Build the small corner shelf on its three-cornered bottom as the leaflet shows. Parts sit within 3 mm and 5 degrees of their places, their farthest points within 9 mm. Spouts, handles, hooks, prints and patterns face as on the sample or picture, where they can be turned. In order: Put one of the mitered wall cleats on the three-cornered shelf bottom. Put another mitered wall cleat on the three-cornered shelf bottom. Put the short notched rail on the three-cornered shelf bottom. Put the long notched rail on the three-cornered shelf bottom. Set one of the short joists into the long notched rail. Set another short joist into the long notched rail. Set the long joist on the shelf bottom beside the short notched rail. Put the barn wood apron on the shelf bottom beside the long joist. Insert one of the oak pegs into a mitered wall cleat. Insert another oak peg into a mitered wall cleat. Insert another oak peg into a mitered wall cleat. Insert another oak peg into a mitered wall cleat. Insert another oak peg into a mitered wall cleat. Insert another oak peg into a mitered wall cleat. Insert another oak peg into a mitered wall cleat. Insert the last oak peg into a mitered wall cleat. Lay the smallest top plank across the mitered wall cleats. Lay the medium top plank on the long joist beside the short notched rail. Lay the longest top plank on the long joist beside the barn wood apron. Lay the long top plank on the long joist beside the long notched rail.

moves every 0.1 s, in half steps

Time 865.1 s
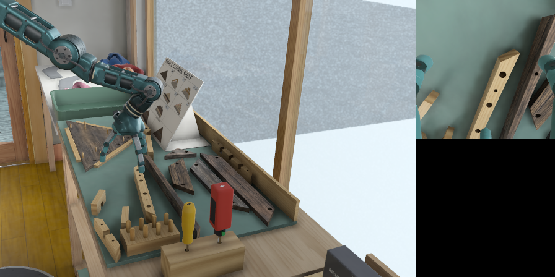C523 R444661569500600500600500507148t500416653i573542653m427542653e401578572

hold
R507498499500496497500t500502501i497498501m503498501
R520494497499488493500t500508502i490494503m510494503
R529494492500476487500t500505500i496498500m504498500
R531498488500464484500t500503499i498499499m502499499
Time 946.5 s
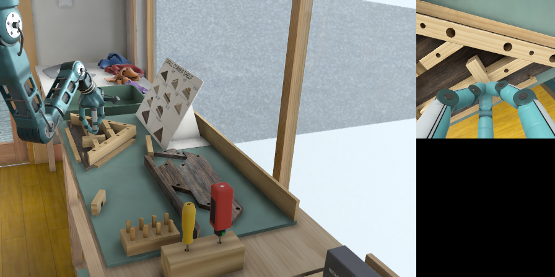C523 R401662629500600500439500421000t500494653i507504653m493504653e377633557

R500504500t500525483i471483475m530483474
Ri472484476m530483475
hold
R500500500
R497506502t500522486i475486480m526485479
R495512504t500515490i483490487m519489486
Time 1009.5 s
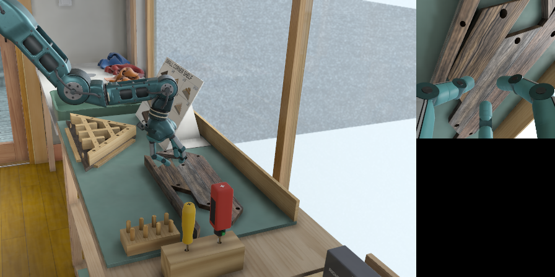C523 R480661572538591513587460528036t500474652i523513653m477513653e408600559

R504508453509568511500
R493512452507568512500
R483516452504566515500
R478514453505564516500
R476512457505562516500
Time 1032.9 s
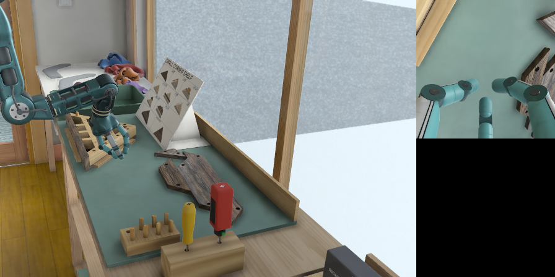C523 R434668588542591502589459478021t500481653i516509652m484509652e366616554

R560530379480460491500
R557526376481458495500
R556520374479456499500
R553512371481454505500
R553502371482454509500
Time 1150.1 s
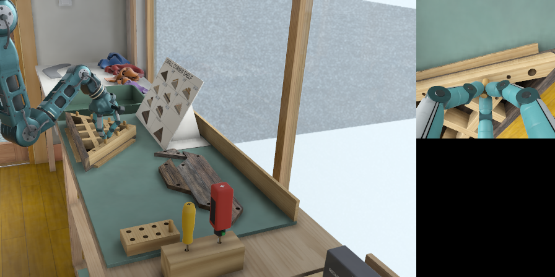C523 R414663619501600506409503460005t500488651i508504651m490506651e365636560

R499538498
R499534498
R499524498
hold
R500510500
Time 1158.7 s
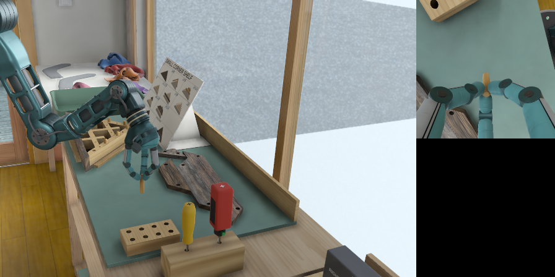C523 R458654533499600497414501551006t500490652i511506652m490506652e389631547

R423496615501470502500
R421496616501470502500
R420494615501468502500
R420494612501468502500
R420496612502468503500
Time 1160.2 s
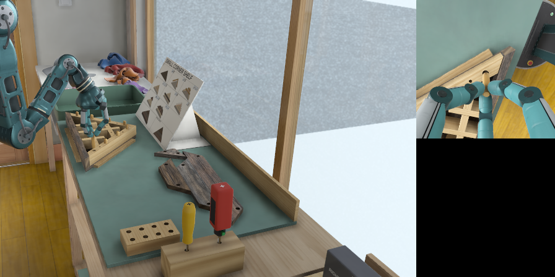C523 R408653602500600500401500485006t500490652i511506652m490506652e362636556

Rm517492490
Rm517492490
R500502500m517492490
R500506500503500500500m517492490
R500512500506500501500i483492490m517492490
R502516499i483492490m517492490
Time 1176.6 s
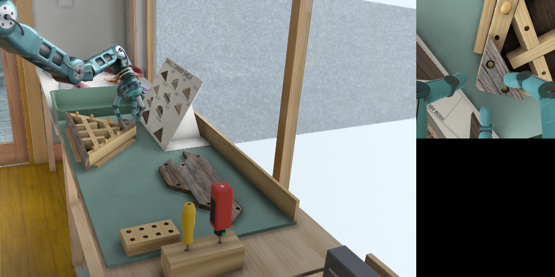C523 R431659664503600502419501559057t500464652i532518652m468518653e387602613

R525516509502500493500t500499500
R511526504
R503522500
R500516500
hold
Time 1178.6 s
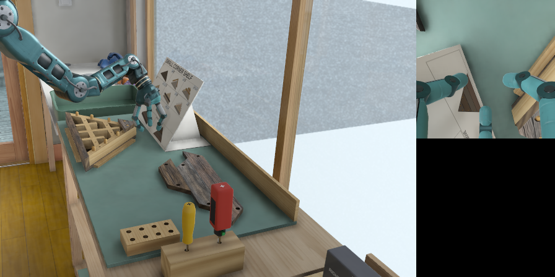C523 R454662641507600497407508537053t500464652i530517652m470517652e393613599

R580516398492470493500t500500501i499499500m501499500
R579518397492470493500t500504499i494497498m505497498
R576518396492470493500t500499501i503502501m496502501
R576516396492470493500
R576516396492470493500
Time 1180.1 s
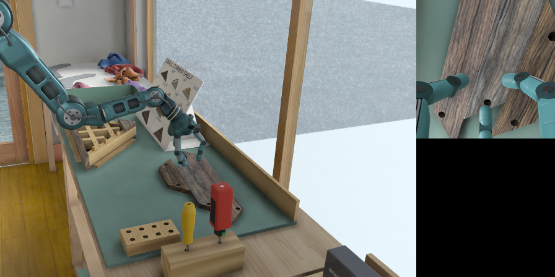C523 R490670592522597490403521487052t500466653i529517653m470517652e400624569

R499526498
R499530498
R500522500
R500512500
hold
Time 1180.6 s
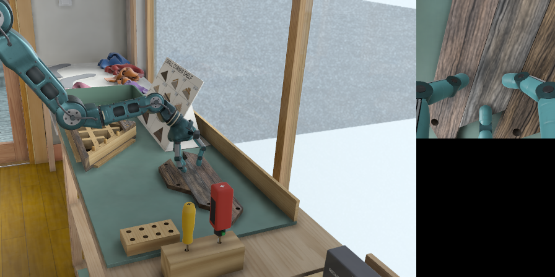C523 R490675591522597490403521487051t500466653i529517653m471517652e400624569

hold
R489504496
R477502490
R467504488
R465502485m498501501
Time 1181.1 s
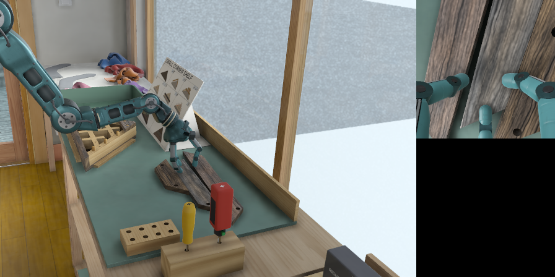C523 R486675590522597490403521487051t500466653i529517653m472516652e396626567

R462502484
R462502484m497502501
R463504486
R466504486
R465504485
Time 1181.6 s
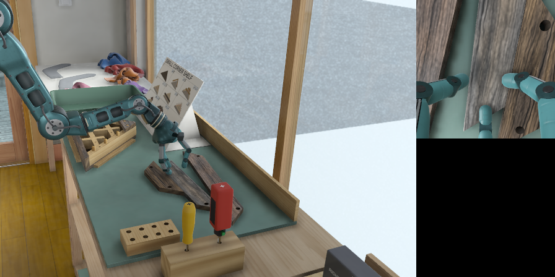C523 R477675586522597490403521487051t500466653i529517653m471517652e388630563

R463504486m497502501
R466502486
R471502490
R492504496m497502501
R515504506
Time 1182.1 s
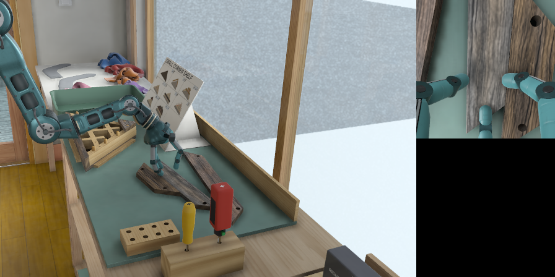C523 R472675584522597490403521487052t500466653i529517653m470517652e382633561

R530504512
R535504515
R535504515
R531502514
R519492508
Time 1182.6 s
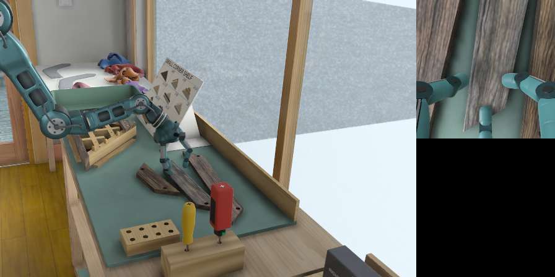C523 R479675587522597490403520487052t500466653i529517653m470518652e389630564

R507482502
R502474499
R500474500m501499500
R500482500
Rm502499499
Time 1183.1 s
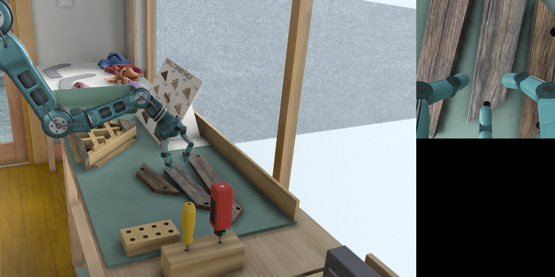C523 R480670587522597490403521487053t500466653i529517653m469518653e391629564

hold
hold
R495500494502506503500
R487502487504514505500
R480502478507524509500
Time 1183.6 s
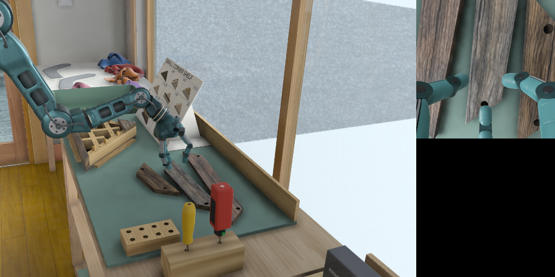C523 R479670586520597490402519492052t500466653i529517653m470517652e390629564

R472504471510532513500t500498500i502501500m498501500
R465504462512542516500t500492500i507504500m493504500
R458506457512546516500t500487500i512507500m489507500
R462504459511544514500t500483500i515509500m485508500
R467504465510540513500t500486500i513507500m487507500
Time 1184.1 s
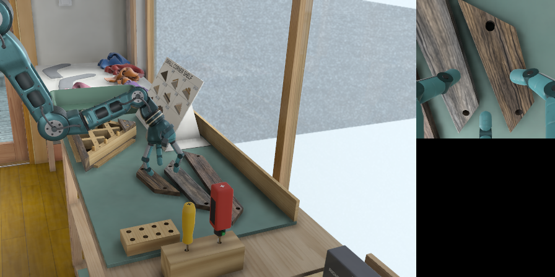C523 R469671576505600497405505530081t500450653i542524653m458524652e389630562

R475504474507530509500
R484504482505520506500
R493502491501510504500
hold
hold
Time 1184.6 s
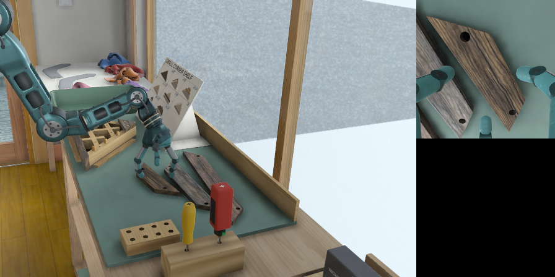C523 R465672573500600500410500543093t500445653i547527653m452528652e389631560

hold
R498514501
R498530501
R498536501
R501528502
R501516502
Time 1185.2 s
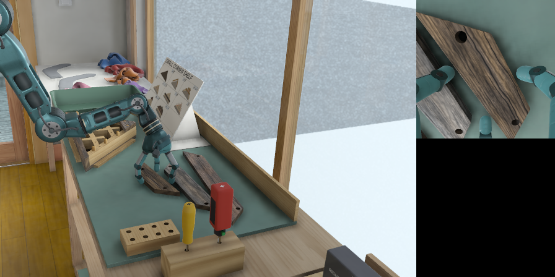C523 R465678573500600499409500542094t500445653i547527653m452528652e388631560

hold
hold
Rt500502500i498499500m503499500
Rt500508500i493496500m507496500
R499500498t500511500i490494500m511494500
Rt500507500i494497500m506497500
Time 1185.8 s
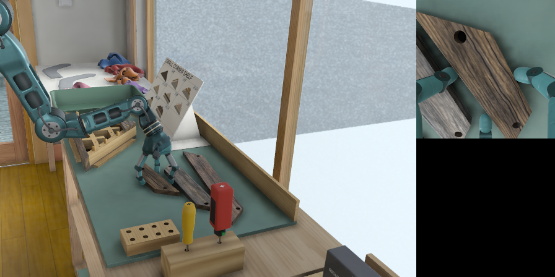C523 R465679573500600499409500542082t500451653i543525653m457525652e387631560

Rt500501499i496498499
Rt500505498i490494498m509495498
Rt500510498i485491497m514492497
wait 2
Rt500512498i481489496m516491497
hold
R500496500t500511498
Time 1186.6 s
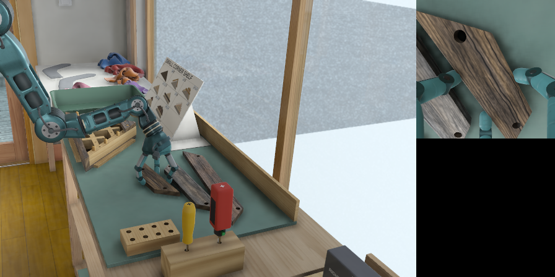C523 R465679573500600499409500542075t500456652i542524652m462522652e387631560

R500482503503502500500
R499466506506506498500
R497462512515518493500
R493466521524532491500
R491474525531544488500
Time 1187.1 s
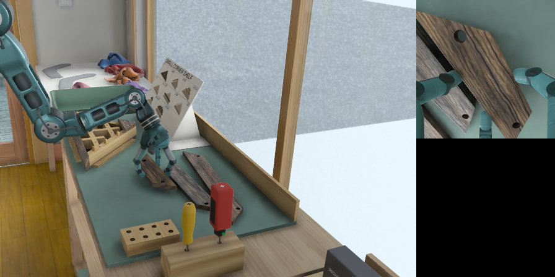C523 R465672576504599509415499553075t500457652i542525652m462522652e387631560

R493480526536550487500m516492496
R496480527540554486500i481490496m516493496
R496478527540554486500i481490496m516493496
R496474527540554486500i481490496m516493496
R494472525540554489500i480490496m516493496
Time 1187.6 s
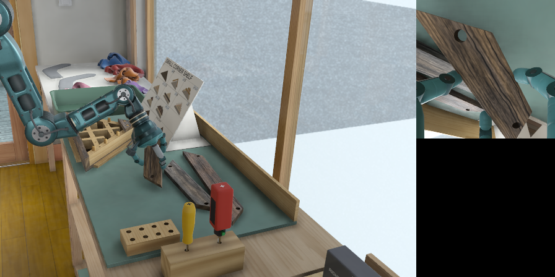C523 R464666583527590535447484583074t500457652i543525652m462522652e380634558

R493466523541554491500i480490496m516494496
R491464520541552491500i480490496m516494496
R488460517541552491500i480490496m516494497
R486460514541554493500i480490496m516494497
R484462512542554495500i480490496m516495497
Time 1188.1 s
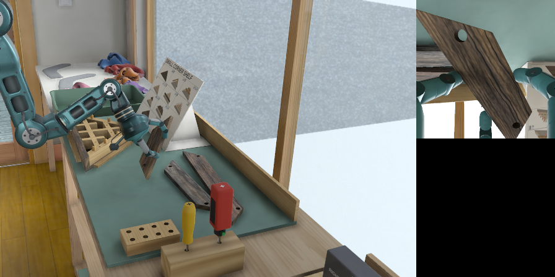C523 R462657588551573545482458589074t500457652i543525652m462522652e373635556

R485464510543554496500i480490496m517495496
R486466511542554498500i480490496m517495496
R487470513541554501500i480490496m517495496
R486478518541554503500i480490496m517496496
R486484524542554508500i480491496m517496496
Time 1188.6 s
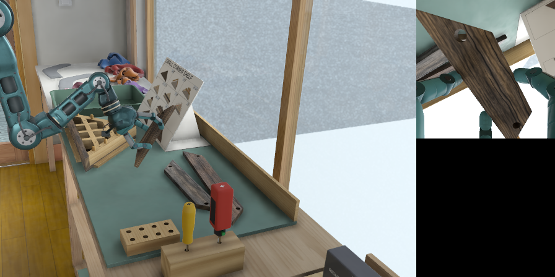C523 R459648591573556538520428567074t500457652i543525652m462522652e369636556

R486492534541552511500t500508499i480491496m517496497
R485500542543552512500i480491496m517496497
R478512553545550518500i480491496m517496497
R474518561544546524500i480491496m517496496
R473520570542544528500i480491496m517496496
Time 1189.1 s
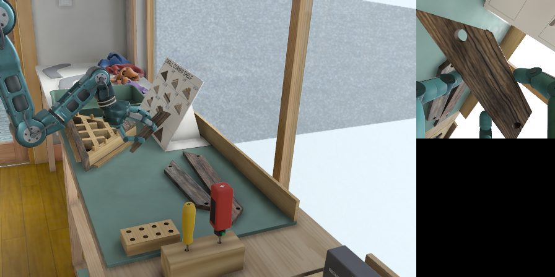C523 R454649603581555521553417515074t500457652i543525652m462522652e371635559

R477518574539546530500i480491496m517497497
R485508578536548533500i480491496m517497497
R491496581533548535500i480491496m517497497
R487490590529546540500i480491496m517497497
R473488595526544546500t500507498i480491496m517497496
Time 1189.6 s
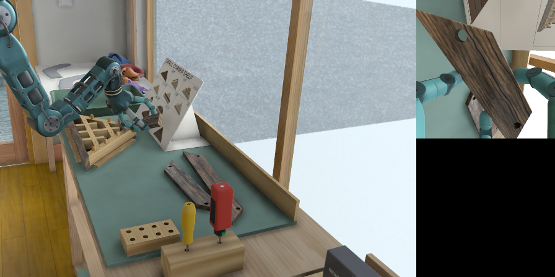C523 R449651624568573509571439465074t500457652i543525652m462522652e381631572

R450496598518536552500i479491496m518497496
R425506595512528557500i479491496m518497496
R403514587506518559500i479491496m517498497
R393518577502512557500i479491496m517498497
R393520562498506555500i479491496m518498497
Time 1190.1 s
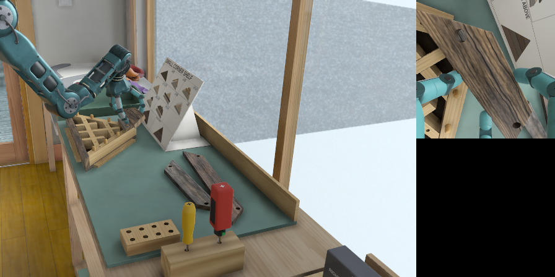C523 R428653647528596504580480443074t500457652i543525652m462522652e389622588

R402522547496504549500i479491496m518498497
R427526530496504537500i479491496m518498497
R454528516497504522500i479491496m518498497
R481518505i479491496m518498497
R494508499500500503500i479491496m518498497
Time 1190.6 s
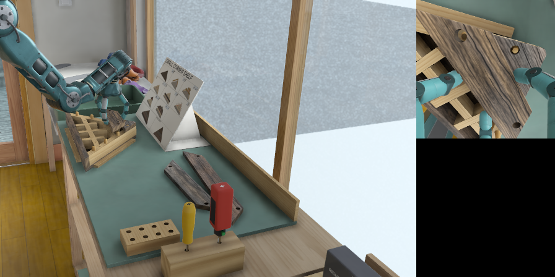C523 R411659655500600500580500440074t500457652i543525652m462522652e389619592

Ri479492496m518498497
R502500499t500506499i479492496m518498497
Ri479492496m518498497
R500506500502498499500i479492496m518498497
R499514498503496498500i479492496m517498497
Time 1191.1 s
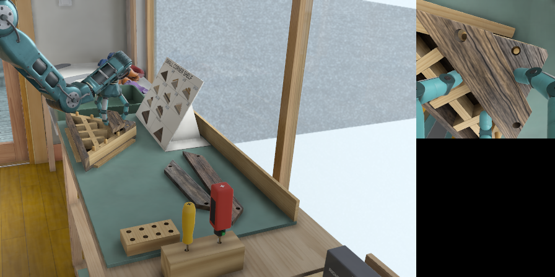C523 R411660655500600501581500441074t500457652i543525652m462522652e389620592

R499520498i479492496m517498497
R499520498i479492496m517498497
R500512500i479492496m517498497
Ri479492496m517498497
Ri479492496m517498497
Rt501506499i479492496m517498497
R500500500500500500500t500505499i484494498m512497498
Rt500502500i494498500m504499500
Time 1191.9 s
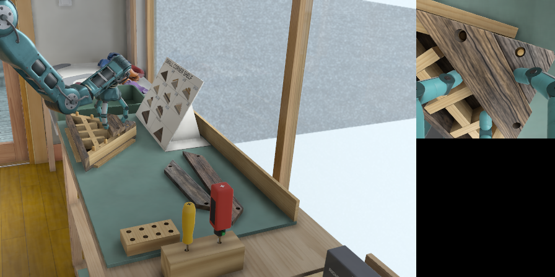C523 R411663654501600501581500442074t500457652i543525652m462522652e388621591

Rt500499500i501500500m499500500
Rm499501500
Rt500498500i501501500m499501500
Rt500497500i501501500m498501500
Rt500492500i504502500m494503500
Rt500490500i506503500m492505500
Rt500493500m492504500
Rm497502500
